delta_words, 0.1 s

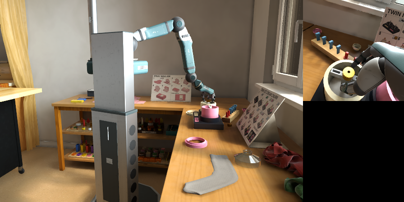R 411 322 1688, 15 88 44, 95 0 -32, 29, tips 15 16 124, 16 77 126, 7 43 72. Base. Camera 1224, 0 19 98, 100 1 0

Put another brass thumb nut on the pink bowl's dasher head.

R up 3 tipaway 0 close 2t500501500i500499500m500500501 B500500500
